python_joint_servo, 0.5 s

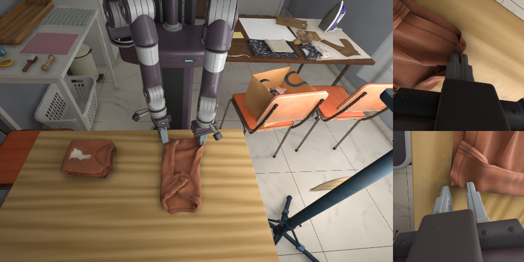R joints -26 23 76 76 -1 -11 -86, 361 -43 808, 24 12 -96, 89 37 27, 28. L joints -12 27 68 70 1 14 -152, 388 122 817, 1 -1 -100, -30 96 -1, 3. Torso joints 777. Base. Camera 900 8 1528, -62 11 -78, 7 99 8
right.servo_j([-0.450, 0.395, 1.321, 1.334, -0.023, -0.185, -1.498])
right.gripper.move(0.028)
left.servo_j([-0.201, 0.471, 1.189, 1.219, 0.012, 0.252, -2.651])
left.gripper.move(0.003)
torso.move(0.777)
base.move(0.000, 0.000, 0.000)

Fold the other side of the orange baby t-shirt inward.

right.servo_j([-0.429, 0.257, 1.248, 1.485, 0.086, -0.063, -1.535])
right.gripper.move(0.034)
left.servo_j([-0.202, 0.473, 1.187, 1.217, 0.010, 0.254, -2.653])
left.gripper.move(0.001)
